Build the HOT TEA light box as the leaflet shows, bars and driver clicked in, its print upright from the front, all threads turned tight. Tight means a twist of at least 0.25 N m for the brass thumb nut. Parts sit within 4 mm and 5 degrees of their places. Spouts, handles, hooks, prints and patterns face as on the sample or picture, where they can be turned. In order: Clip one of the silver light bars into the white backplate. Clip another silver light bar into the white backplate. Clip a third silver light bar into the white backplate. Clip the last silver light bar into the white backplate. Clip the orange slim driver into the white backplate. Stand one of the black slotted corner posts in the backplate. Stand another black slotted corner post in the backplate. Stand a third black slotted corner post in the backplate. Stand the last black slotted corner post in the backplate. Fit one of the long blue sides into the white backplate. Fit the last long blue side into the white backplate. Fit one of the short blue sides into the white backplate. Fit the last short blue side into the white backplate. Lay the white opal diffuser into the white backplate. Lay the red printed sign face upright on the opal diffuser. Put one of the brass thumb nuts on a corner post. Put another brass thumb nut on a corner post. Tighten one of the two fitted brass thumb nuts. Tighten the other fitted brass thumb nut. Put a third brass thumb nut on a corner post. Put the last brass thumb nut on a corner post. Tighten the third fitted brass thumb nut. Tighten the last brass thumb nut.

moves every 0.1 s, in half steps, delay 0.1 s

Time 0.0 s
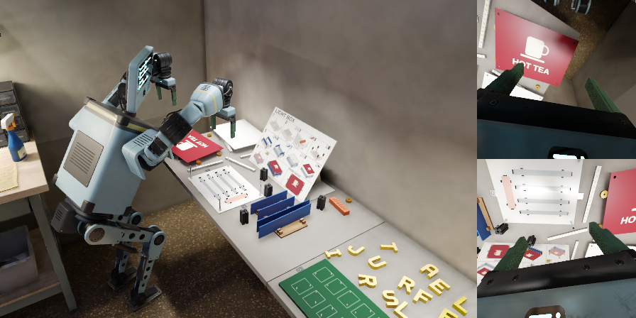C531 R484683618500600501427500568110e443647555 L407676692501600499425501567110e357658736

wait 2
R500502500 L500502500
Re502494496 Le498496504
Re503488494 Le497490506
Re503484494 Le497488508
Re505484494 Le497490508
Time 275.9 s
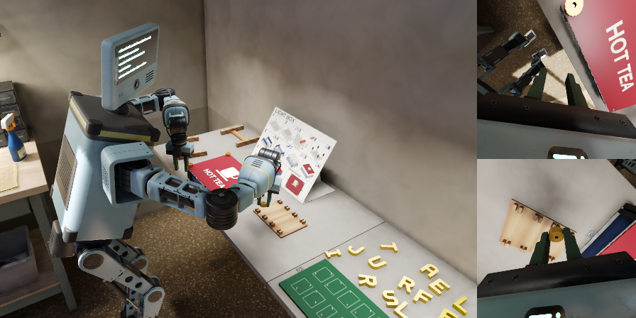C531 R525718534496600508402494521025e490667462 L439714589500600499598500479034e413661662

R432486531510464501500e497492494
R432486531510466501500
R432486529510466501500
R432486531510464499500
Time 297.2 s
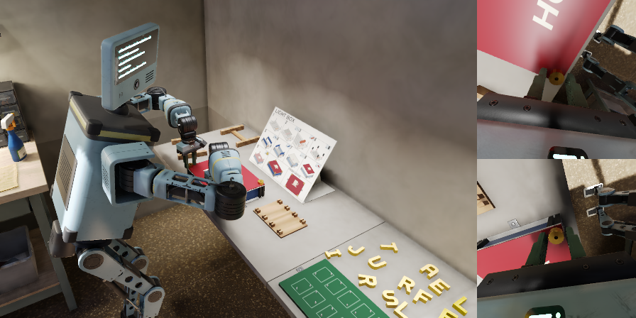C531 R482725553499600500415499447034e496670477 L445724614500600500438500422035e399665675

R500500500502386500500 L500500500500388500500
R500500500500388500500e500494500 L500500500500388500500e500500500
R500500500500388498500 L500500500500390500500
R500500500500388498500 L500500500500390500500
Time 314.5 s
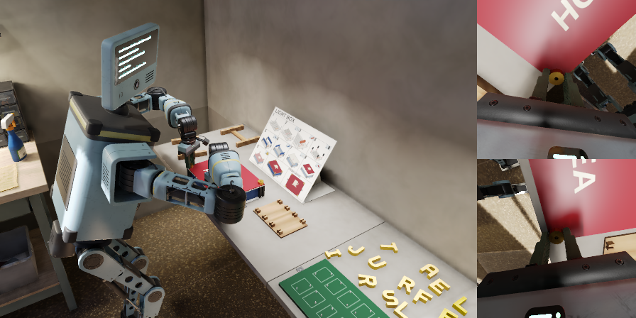C531 R482725553500600500583500556025e495674477 L445724614500600500451500413025e399665675

L500500502500604500500
L500500502500608500500e498492502
L500500502500610500500
L500500500500610500500
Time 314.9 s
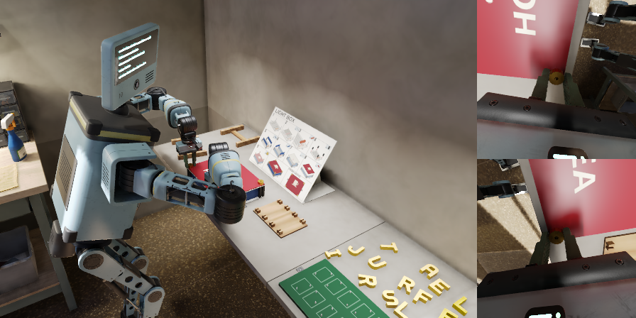C531 R482725553500600500583500556025e495674477 L445724614500600500407500464025e399664675

L500500500498610500500
L500500500500610500500
L500500500500608500500e502494498
L500500498500610500500
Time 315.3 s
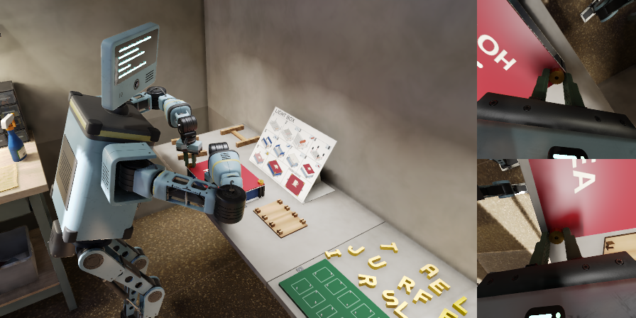C531 R482725553500600500583500556025e495674477 L445724614500600500408500540026e399664675

L500500500500610500500
L500500500500610500500
L500500500500610500500
L498500500500602500500e502492498
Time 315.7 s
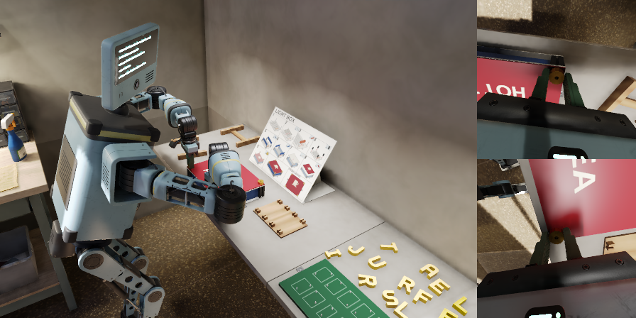C531 R482725553500600500583500556025e495674477 L445724614500600500464500593025e399664675

L498500500500568500500
hold
hold
hold
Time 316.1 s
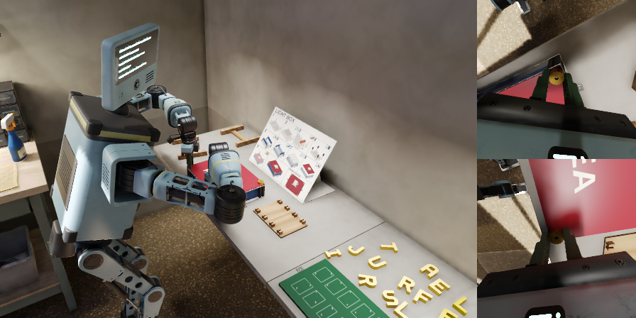C531 R482725553500600500583500556025e495674477 L445724614500600500511500599025e399663675

L500500500500508500500
L500500500500520500500
L500500500500542500500
L500500500500562500500
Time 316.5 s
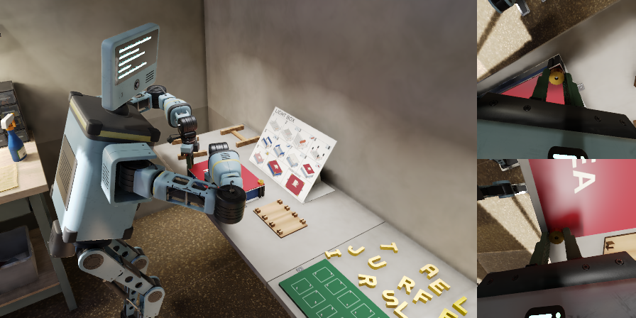C531 R482725553500600500583500556025e495674477 L445724614500600500517500599025e399663675

L500500500500572500500
L500500500500570500500
L500500500500544500500
L500500502500518500500
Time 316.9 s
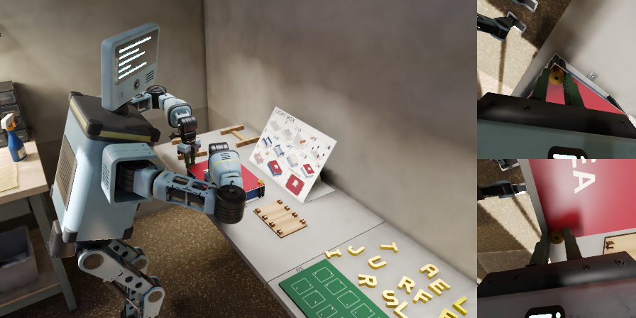C531 R482725553500600500583500556025e495674477 L445724614500600500559500581025e399663675

hold
hold
R500500500500502500510 L500500500502502500510
R500500500500502500509
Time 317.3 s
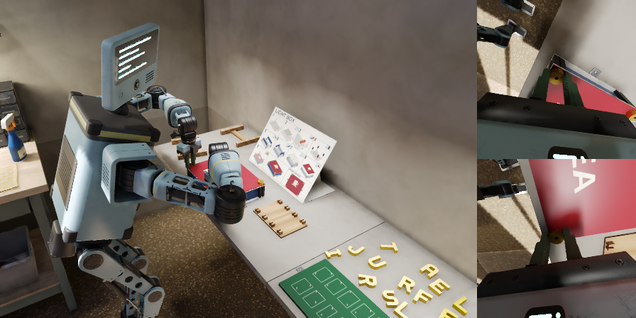C531 R482725553500600500583500556025e495674477 L445724614500600500565500576025e399663675

hold
R500500500500500500500
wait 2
R500498498 L500498500
R500490496 L498490502500498500500
